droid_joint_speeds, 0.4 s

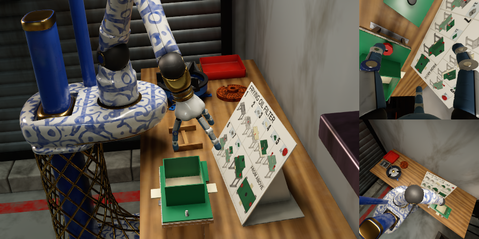R joints 49 19 -10 126 34 32 -88, 321 -304 219, 29 1 -96, 96 0 29, 142, tips 0 -83 147, 71 40 147, -71 41 147. Torso joints 593. Base. Camera 222 -1475 939, 3 87 -49, 100 -7 -6

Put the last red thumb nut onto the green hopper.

[-0.60, -0.18, -0.07, -0.15, -0.47, 0.18, 1.03, 0.16, 0.000, 0.034, 0.001, -0.033, -0.018, 0.001, 0.032, -0.018, 0.001, 0.000, 0.000, 0.000, 0.000]
